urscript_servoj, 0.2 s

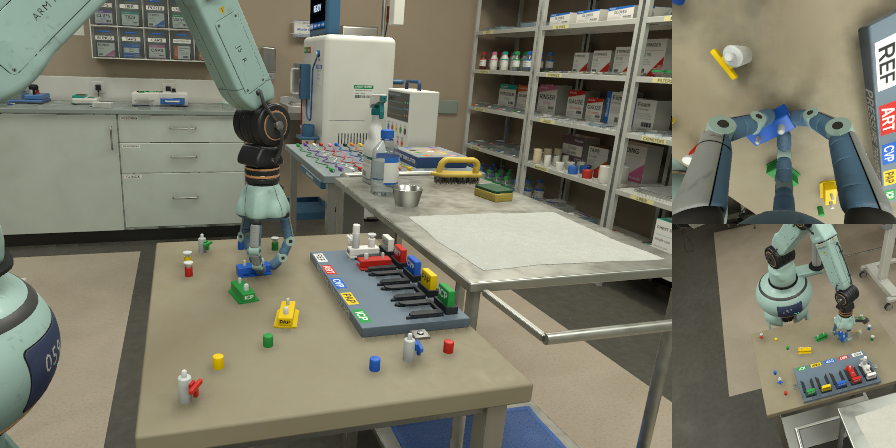R joints -25 31 114 -7 28 86, 396 188 19, 1 0 -100, 57 -82 1, 21, tips 0 -21 146, 15 8 146, -16 9 146. Torso joints 291. Base. Camera 262 -757 374, 26 92 -28, 96 -26 4
servoj([-0.4286, 0.5356, 1.9964, -0.1196, 0.4943, 1.5005])
rq_move(217)
set_thumb([0.000, -0.021, 0.146])
set_index([0.015, 0.008, 0.146])
set_middle([-0.016, 0.009, 0.146])
set_torso([0.291])
set_base([0.000, 0.000, 0.0000])

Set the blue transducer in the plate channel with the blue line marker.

rq_move(244)
set_thumb([0.000, -0.014, 0.144])
set_index([0.006, 0.004, 0.142])
set_middle([-0.007, 0.004, 0.142])
